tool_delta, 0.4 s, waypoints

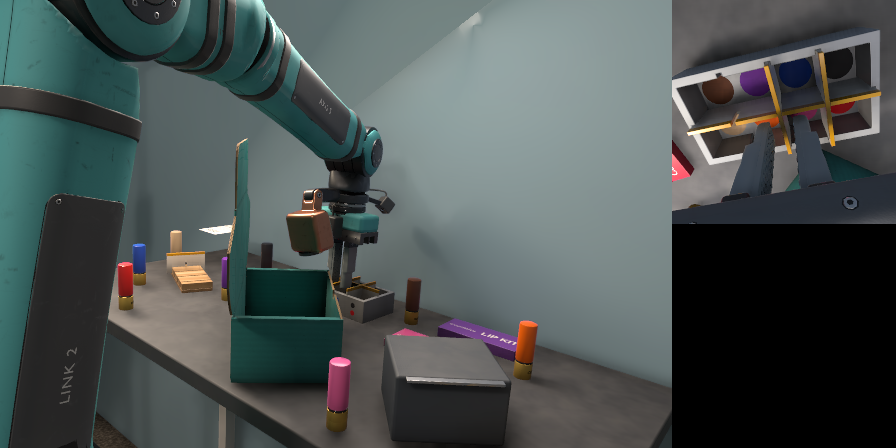R 22 276 908, -4 100 -4, 73 0 -69, 18. Base. Camera 329, 1 19 98, 100 -6 0

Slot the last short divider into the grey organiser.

R486450415501498507504 B500500500
